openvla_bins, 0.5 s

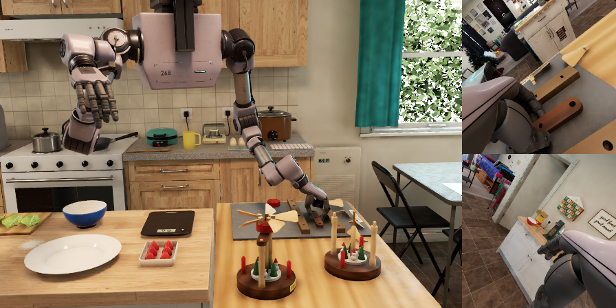R -292 -78 1013, 15 99 -1, 49 -8 -87, 96, tips 15 -12 123, 26 105 124, 5 106 125, -16 106 122, -40 102 103. L 323 238 1663, 2 98 21, -100 3 -2, 20, tips 15 -29 125, 22 -64 126, 5 -65 125, -11 -40 62, -27 -38 56. Base. Camera 1485, -2 -98 -21

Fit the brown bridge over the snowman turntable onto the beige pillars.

128 128 128 128 128 128 255 128 128 128 128 128 128 128 128 128 128 128 128 128 128 128 128 113 125 128 128 128 16 128 128 128 128 129 128 128 129 128 128 128 125 128 128 125 128 128 128
